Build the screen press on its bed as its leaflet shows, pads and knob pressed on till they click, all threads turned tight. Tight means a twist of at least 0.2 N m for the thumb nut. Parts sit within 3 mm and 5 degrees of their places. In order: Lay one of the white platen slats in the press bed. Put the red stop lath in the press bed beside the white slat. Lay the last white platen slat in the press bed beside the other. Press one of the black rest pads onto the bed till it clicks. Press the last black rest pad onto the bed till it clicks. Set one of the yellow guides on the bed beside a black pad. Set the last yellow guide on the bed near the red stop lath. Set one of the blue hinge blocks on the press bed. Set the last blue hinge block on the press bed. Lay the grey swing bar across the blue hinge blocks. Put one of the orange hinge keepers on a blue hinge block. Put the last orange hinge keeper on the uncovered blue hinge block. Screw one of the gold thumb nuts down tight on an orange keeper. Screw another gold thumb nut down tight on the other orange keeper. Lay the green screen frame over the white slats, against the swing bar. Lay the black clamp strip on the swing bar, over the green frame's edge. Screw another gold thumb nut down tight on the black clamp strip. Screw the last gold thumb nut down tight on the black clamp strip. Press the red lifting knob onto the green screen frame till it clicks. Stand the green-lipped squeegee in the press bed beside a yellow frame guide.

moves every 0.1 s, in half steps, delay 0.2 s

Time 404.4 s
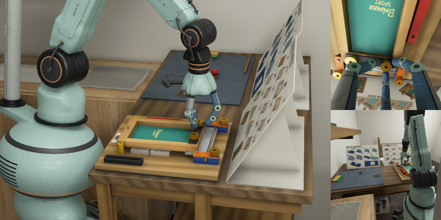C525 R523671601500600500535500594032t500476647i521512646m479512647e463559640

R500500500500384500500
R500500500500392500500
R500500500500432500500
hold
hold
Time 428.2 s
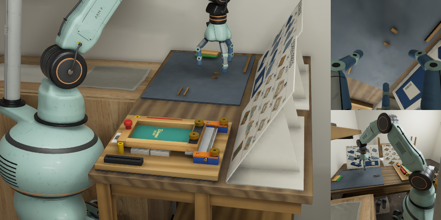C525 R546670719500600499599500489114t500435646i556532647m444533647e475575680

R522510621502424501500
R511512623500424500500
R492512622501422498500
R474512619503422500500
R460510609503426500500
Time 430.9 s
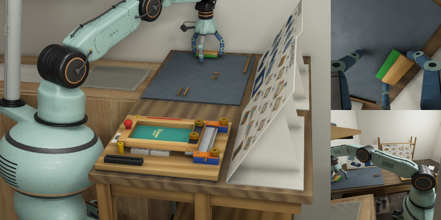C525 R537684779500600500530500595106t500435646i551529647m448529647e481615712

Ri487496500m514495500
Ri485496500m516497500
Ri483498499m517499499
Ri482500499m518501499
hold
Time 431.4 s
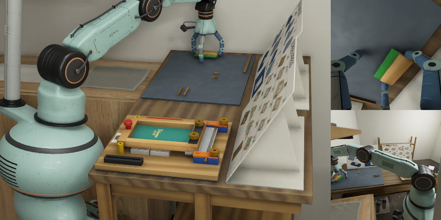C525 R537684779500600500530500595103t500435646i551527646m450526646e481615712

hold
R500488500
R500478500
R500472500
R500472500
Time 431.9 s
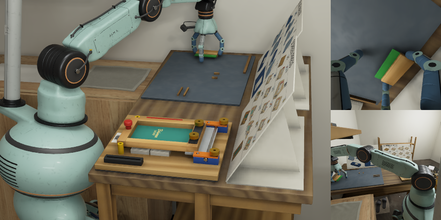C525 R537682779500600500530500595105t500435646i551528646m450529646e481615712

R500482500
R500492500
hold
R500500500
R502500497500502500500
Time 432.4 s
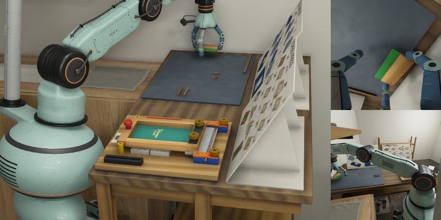C525 R537678779500600500530500595105t500435646i551528646m450529646e481615712

R510498485500512500500
R520496468500526500500
R534496446500542500500
R544494428500556500500
R544492414500566500500
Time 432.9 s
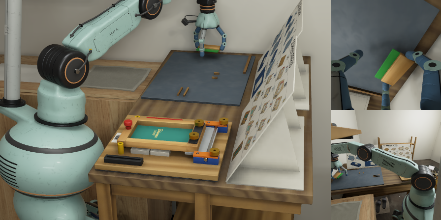C525 R539677775500600500540500592105t500435646i551529646m450529646e481612710

R537494406500572500500
R523496399500576500500
R506496391500580500500
R487498387500582500500
R472500384498582499500
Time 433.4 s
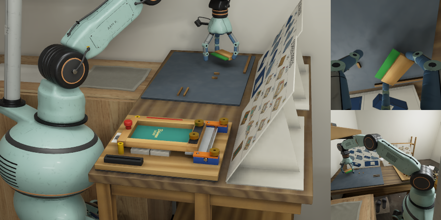C525 R549676751500600500587500550105t500435646i551529646m450529646e484596697

R461502382498584499500
R455504384500582500500
R454506386499580502500
R456504393499576502500
R463504410499564502500
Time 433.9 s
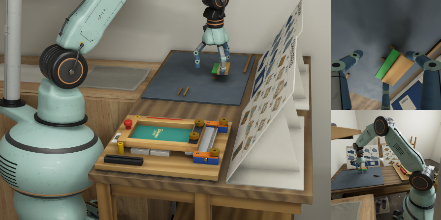C525 R540677716501600501594499467105t500435646i551529646m450529646e472571677

R473506431499548502500
R484514457499530502500
R492522477497516500500
R497516490497506500500
hold
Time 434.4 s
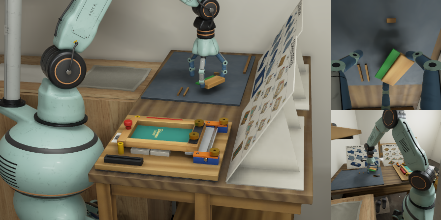C525 R532679697500600501569500427105t500435646i551529646m450529646e467566671

hold
hold
R500506503
R500512503
R500514500
R498514499
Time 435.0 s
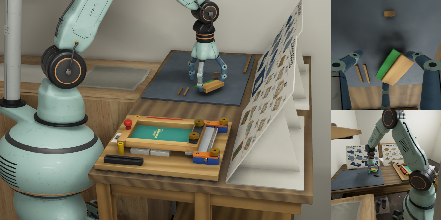C525 R532681697500600500568500426105t500435646i551529646m450529646e467566671

R500508500
hold
hold
hold
Ri509505499m491505499
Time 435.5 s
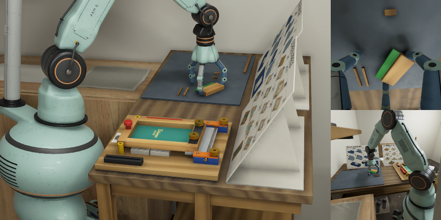C525 R532684697500600500568500426105t500435646i551529646m450529646e469567672

Ri512507498m489507498
Ri514507497m487507497
Ri507504499m493504499
Ri500500501m499500501
Ri496498502m503498502
hold
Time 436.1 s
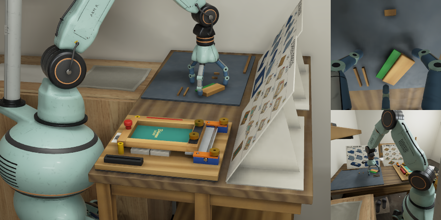C525 R532684697500600500568500426124t500435646i563536644m438536644e469567672

Ri497499501
hold
hold
R501500498507500505500
R502496497512500511500
R503492495517500517500
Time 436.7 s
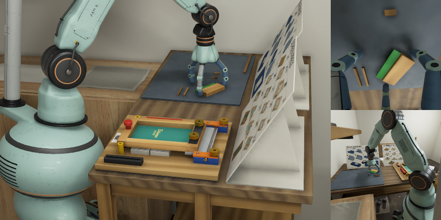C525 R532684697500600500568500426118t500435646i559534646m441534646e469567671

R503492495522500521500
R505492496520500519500
R505492496517500517500
R502494497515500513500
R502496497514500512500
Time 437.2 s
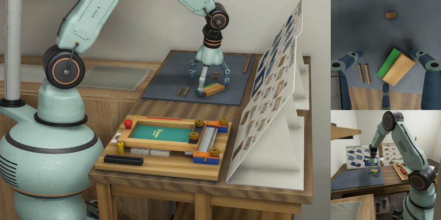C525 R533682696485598516566521428118t500435646i559534646m441534646e474569668

R503496495517500514500
R506494495519500518500
R506494495519500518500
R503496495519500518500
R503496495518502516500
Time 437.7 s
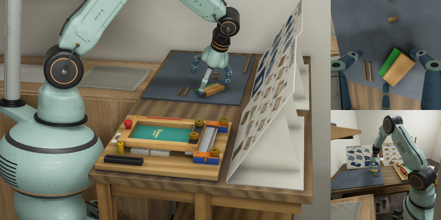C525 R533680695472591530562541433118t500435646i559534646m441534646e480573665

R502496497515502513500
R502496497514500515500
R505496496516500516500
R506498495519500518500
R505496493520500519500
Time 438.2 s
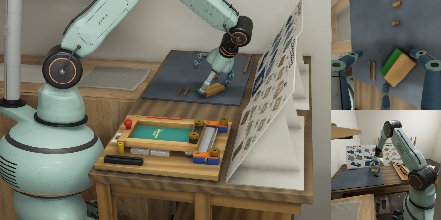C525 R534678695458579545553562442118t500435646i559534646m441534646e489580661

R505496493518500516500
R503498495514500512500
hold
hold
hold
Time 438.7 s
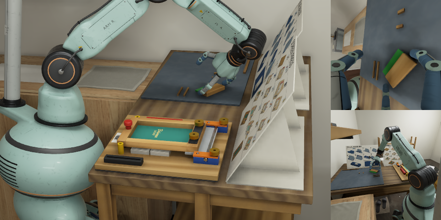C525 R535677694448564556543577452118t500435646i559534646m441534646e496587657

R503508500
R503514500
R503512500
R500504500
Ri500501501m501500501
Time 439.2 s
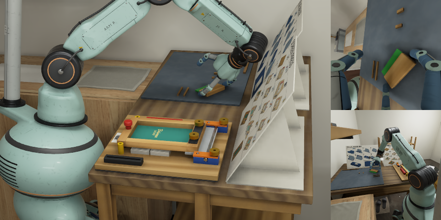C525 R535678694448564556543577452118t500435646i559534646m441534646e496588657

Ri499502501
Rt500510500i490496501m509496501
Rt500520501i487495501m514493501
Rt500520501i488495501
Rt500517501i493497501
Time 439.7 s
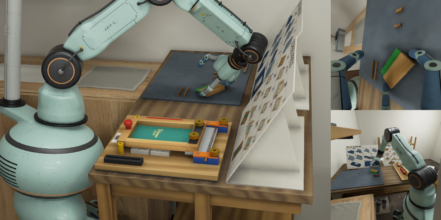C525 R535679694448564556543576452101t500444647i552530647m448530647e496588657

Rt500515500m506499501
Rt500514500i493499500
Rt500513499
Rt500513499
Rm507499500
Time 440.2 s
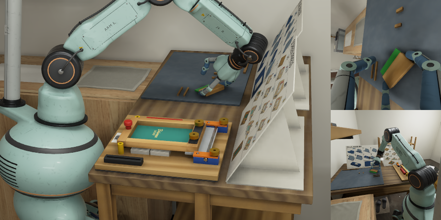C525 R535679694448564556543577452083t500470648i551529648m448529648e496588657

hold
hold
hold
R500492500
R500484500
R500480500
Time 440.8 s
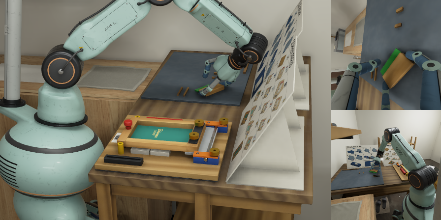C525 R535679694448564556543577452077t500479647i551529648m449529648e496588657

R500478500
R500476500
R500478500
R500488500
R500496500
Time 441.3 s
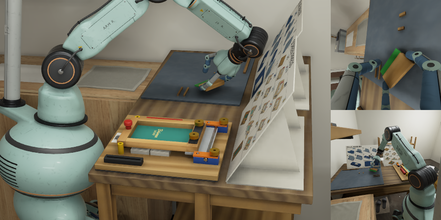C525 R535673694448564556543577452077t500479647i551529648m449529648e494585657

hold
hold
R500482500
R500460500
R500436500
R498422496501498498500
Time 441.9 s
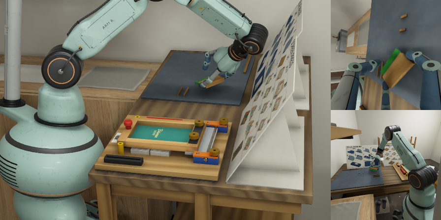C525 R536670694448564556543577452077t500479647i551529648m449529648e493585657

R487420474507492490500
R474432447513486478500
R458458418519478467500
R449486400522472459500
R446498390522468455500
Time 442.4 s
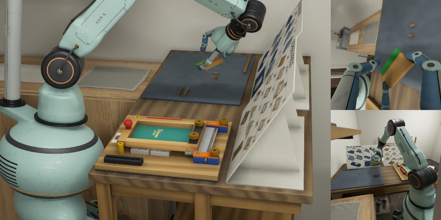C525 R533651688451566557553574459077t500479647i551529648m449529648e484574655

R444500386521466453500
R442502388518466454500
R444502389518466454500
R444500389516464453500
R444500386514464453500
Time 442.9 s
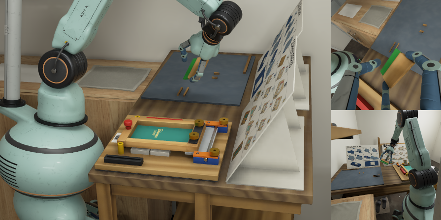C525 R518650658465572559587549492077t500479647i551529648m449529648e468562646

R445500387511464454500
R445500387512462452500
R444502389509464453500
R444502386508464451500
R445502387506462453500
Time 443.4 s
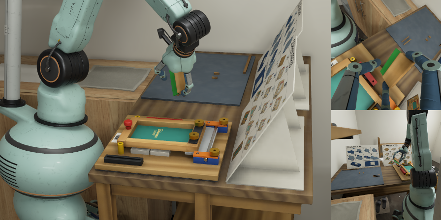C525 R502649625481577561595499530077t500479647i551529648m449529648e457557637

R444502386504462453500
R444500386502462452500
R444500386502462452500
R444502386500462451500
R445502387499462453500
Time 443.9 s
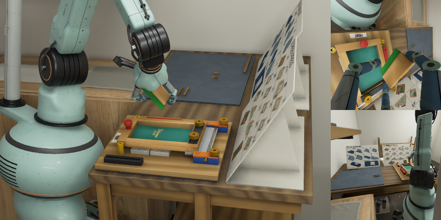C525 R488649598495579561574461555077t500479647i551529648m449529648e454558626

R446504390496464453500
R449510395495466455500
R461530421497474466500
R476550451497484480500
R490558476497492490500
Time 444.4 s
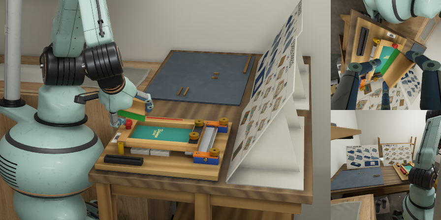C525 R473650568511578561528438574076t500479647i551529648m449529648e448563606

R497556493
R501554498
R501552498
R500546500
R500538500
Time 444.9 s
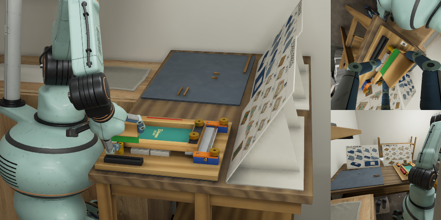C525 R470666561513578561516437576076t500479647i551529648m449529648e449570594

R500522500
hold
hold
hold
R498504499503502500500
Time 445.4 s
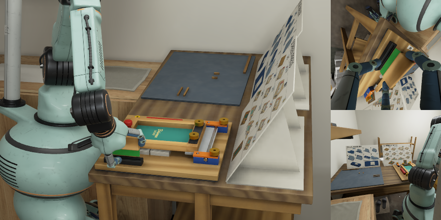C525 R470673562513578561516437576076t500479647i551529648m449529648e449571592

R500510497506502499500
R500514497506500499500
R498514499
R500512500501500498500
R500512500
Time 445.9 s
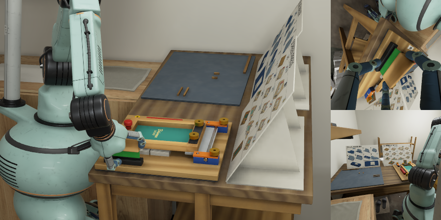C525 R470675561514576564516435574076t500479647i551529648m449529648e450574589

R500516500
R500516500
hold
R500502500
hold
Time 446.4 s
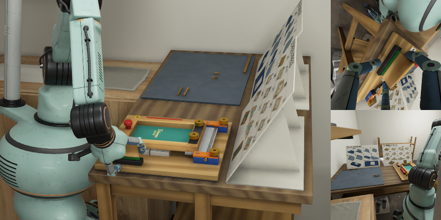C525 R470679561515576564516434574076t500479647i551529648m449529648e450575587

hold
R500502500
hold
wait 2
Ri508505500m492505500
Ri510506499m490506499
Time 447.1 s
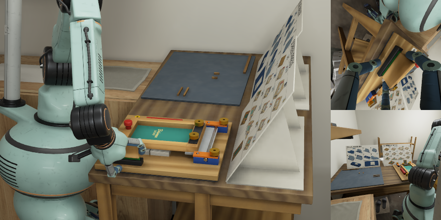C525 R470679561515576564516435574077t500479647i551529648m449529648e450575587

Ri512506498m488507498
Ri505502499m495503499
Ri500499500m501500500
Ri497499500
Ri497499500m503498500
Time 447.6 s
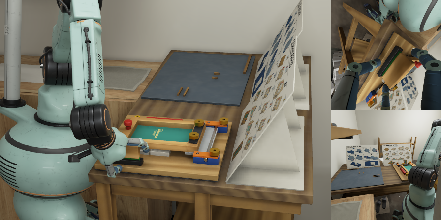C525 R470679561515576564516435574093t500479647i561535647m438535647e450575587

hold
hold
hold
hold
hold
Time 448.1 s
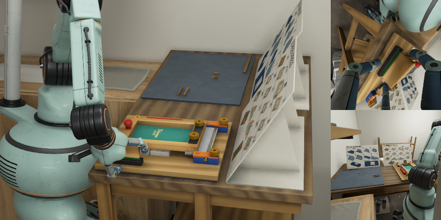C525 R470679561515576564516435574088t500479647i558534647m442533647e450575587

hold
hold
hold
R500482500t500475501i488493500m512494500
R502460501t500456500i499499500m501500500
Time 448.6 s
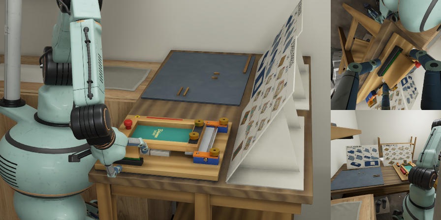C525 R470679561515576564516435574088t500479647i558534647m442533647e450575587

R505440511494500501500t500449499i511506500m489507500
R510426520488500504500t500461498i520511499m481511499
R523418541475500507500t500480498i514508499m486508499
R534418559467500508500t500492499
R540418568461500509500
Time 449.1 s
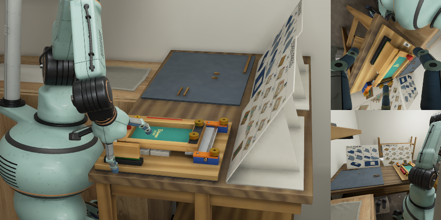C525 R472665564513580558517441579142t500421647i568539647m432539647e449568596

R540418568460500508500
R540422565461500507500t500501500
R534432559465500507500t500501500
R526448543475500507500
R517464527485500504500
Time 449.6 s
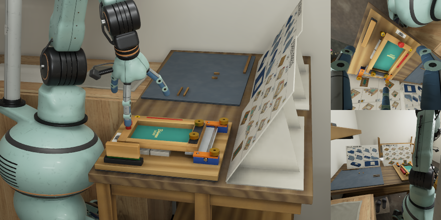C525 R482643581506597524521475595142t500418646i571541646m428541646e444553636

R511482513492500501500
hold
hold
hold
hold
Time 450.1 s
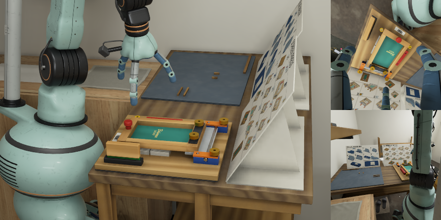C525 R486637586503599513522486597142t500418646i571541646m428541646e439552649

hold
hold
hold
hold
hold
